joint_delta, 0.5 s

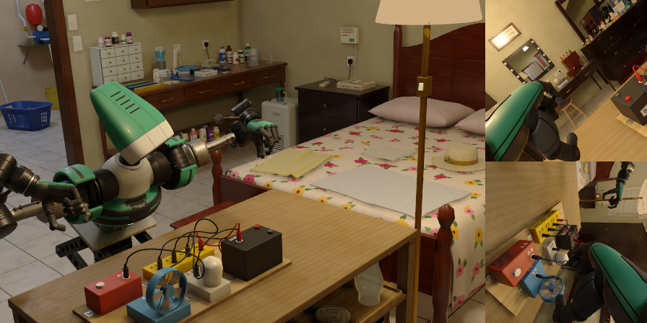R joints 125 80 -58 77 124 -95 -98, 550 -449 233, 68 4 -73, -9 99 -3, 33, tips 15 14 112, 15 81 113, 6 44 74, -10 40 66, -22 39 59. L joints 148 69 -87 113 81 -54 33, 614 194 265, 51 -18 -84, -78 30 -55, 33, tips 16 -14 111, 15 -81 113, 7 -43 74, -10 -40 66, -22 -39 60. Torso joints 58. Camera 1810 -1114 815, -67 67 -31, 72 69 -5

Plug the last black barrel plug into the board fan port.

R500500500500500500500507t500495504i499504503m500500500r500500500l501501499 L500500500500500500500506t499505504i499497504m500500500r500500500l500500500
